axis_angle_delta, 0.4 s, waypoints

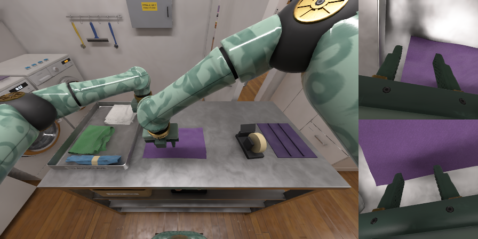R 429 53 72, 20 -6 -98, 0 -100 6, 50. L 562 138 64, -6 -4 -100, 1 -100 4, 52. Base. Head 0 45. Camera 163 0 477, 71 0 -71, 0 -100 0

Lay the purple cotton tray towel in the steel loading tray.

right position: 2.1 8.4 -4.4; rotation: 0.98 -0.18 -0.08 0.8; gripper: 5.3
left position: -0.1 0.0 -3.7
head: -0.1 0.0
